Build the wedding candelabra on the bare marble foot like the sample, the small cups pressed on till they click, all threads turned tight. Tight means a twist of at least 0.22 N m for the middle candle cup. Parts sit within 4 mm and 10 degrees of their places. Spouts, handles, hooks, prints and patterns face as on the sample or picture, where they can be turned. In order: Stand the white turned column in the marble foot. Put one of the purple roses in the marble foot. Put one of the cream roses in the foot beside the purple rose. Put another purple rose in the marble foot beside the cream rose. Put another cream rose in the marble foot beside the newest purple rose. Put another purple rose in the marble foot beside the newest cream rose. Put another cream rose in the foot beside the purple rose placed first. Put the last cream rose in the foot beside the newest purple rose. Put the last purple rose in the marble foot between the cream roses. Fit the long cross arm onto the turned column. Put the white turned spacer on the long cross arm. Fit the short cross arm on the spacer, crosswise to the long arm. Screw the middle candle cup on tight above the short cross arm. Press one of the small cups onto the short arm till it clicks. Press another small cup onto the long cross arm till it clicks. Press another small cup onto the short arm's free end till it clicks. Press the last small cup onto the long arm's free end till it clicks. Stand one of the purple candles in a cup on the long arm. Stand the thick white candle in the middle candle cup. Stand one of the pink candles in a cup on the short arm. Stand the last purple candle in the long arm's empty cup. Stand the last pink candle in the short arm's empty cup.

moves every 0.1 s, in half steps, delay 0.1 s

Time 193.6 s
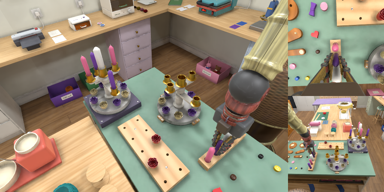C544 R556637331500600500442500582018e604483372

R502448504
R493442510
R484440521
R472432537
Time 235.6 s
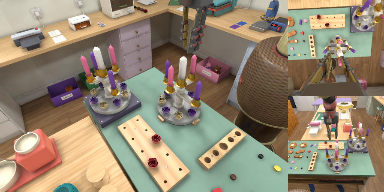C544 R532568388500600500442500582033e625454411

hold
hold
hold
hold
hold
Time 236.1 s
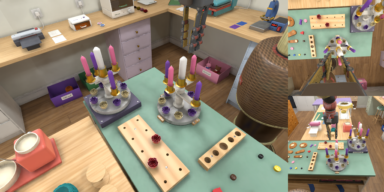C544 R532568388500600500442500582033e625454411

hold
hold
hold
hold
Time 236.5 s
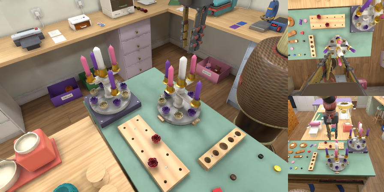C544 R532568388500600500442500582033e625454411

hold
hold
hold
hold
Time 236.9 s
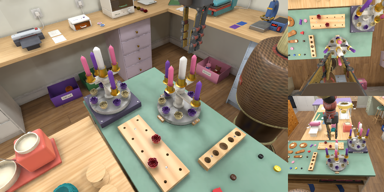C544 R532568388500600500442500582033e625454411

done
